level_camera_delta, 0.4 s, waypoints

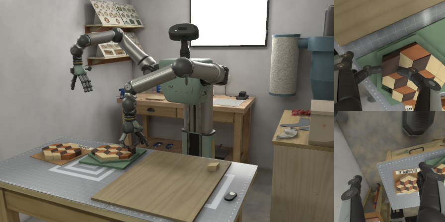R -549 297 1888, 0 100 0, 82 0 -57, 126, tips 0 -75 145, 23 74 147, 0 74 147, -23 74 147. L -197 555 1504, 0 100 0, -78 0 -63, 29, tips 0 25 129, 23 -85 142, 0 -21 131, -23 -84 142. Base. Camera 1570, -1 23 97, 100 2 0

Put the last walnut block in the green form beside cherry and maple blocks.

R500500500500500500500 L499513500500500500485t500497498i500500500m500505498r500500500 B500500500
